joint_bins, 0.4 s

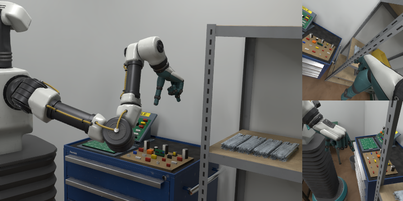R joints 49 55 116 63 -116 24, 438 -419 343, 1 1 -100, 100 0 1, 72, tips 15 -12 123, 15 106 124, 6 44 75, -10 40 66, -21 39 60. Torso joints 452. Base. Camera -544 -1391 590, 67 72 -18, 74 -67 3

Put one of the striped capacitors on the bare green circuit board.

126 133 128 132 132 129 190 128 128 128 128 128 128 128 128 128 128 128 128 128 128 128 128 120 176 167
